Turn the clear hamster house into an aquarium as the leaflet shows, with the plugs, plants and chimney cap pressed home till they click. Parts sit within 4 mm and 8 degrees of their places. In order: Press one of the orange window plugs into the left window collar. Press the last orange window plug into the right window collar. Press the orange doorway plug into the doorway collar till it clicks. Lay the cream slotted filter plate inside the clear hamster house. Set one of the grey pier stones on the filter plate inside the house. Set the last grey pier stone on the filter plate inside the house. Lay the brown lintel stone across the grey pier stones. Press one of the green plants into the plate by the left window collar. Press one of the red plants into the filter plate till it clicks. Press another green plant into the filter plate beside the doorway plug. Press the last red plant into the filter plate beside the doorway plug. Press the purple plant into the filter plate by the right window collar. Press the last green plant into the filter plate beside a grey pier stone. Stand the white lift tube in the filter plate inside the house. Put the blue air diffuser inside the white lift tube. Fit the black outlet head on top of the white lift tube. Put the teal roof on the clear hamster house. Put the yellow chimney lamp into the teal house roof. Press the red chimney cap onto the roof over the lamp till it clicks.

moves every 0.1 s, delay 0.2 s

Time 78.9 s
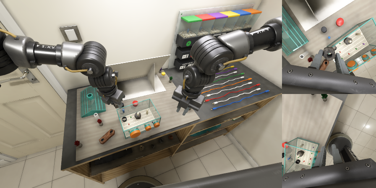C548 R544612325500600500580500440019e600519327 L475615341507599515589501454037e414528316 E491549

L558507508500502500500
L557511508500502499500
L546515507501502499500
L527518504
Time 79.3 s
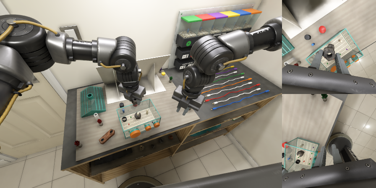C548 R544612325500600500580500440019e600519327 L498617344508599514587500451037e437530318 E491549

L511516502
L502509501
hold
hold
